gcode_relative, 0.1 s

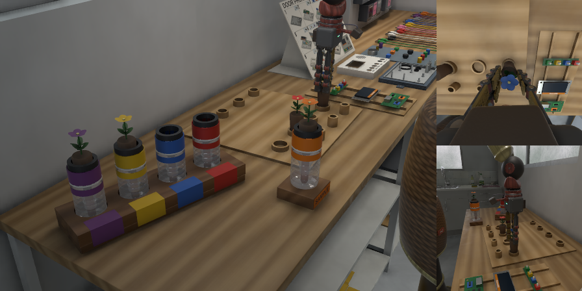R 616 -132 94, 1 0 -100, 37 -93 0, 38. Base. Camera -304 927 614, 72 -51 -47, -59 -81 -3

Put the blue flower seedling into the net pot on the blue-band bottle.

G91 G1 X-0.2 Y1.5 Z14.2 A0.0 B0.0 C0.0 S35.6
